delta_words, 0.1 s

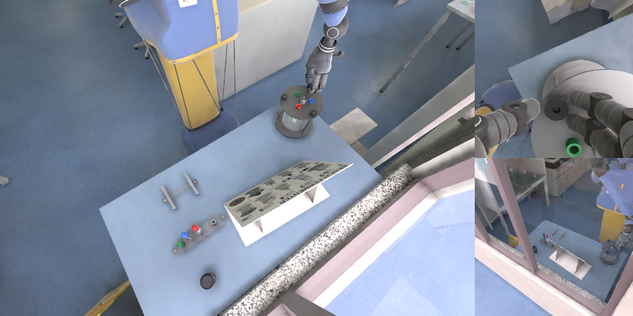R 325 727 702, -1 100 1, 14 1 -99, 30, tips 0 -27 176, 15 26 178, -15 26 178. Base. Camera 922, 0 90 43, 100 0 0

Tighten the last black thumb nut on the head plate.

R left 1 near 1 ccw 21 close 1t500500500i500500500m500500500 B500500500
